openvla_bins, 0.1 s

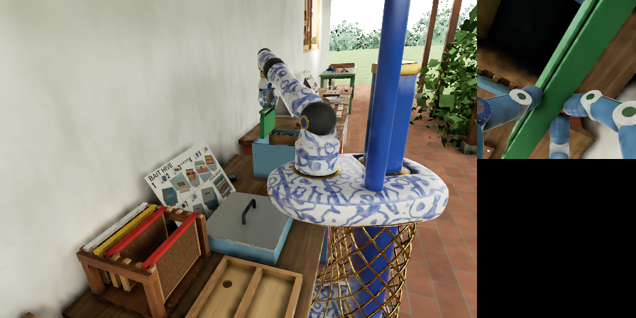R 154 -287 1438, 8 93 37, -92 -8 39, 17, tips 0 -22 147, 10 9 144, -10 9 144. Base. Camera 649, -8 -92 -38

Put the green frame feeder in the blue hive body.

129 138 132 126 130 126 4 128 128 128 128 128 128 128 128 128 128 128 128
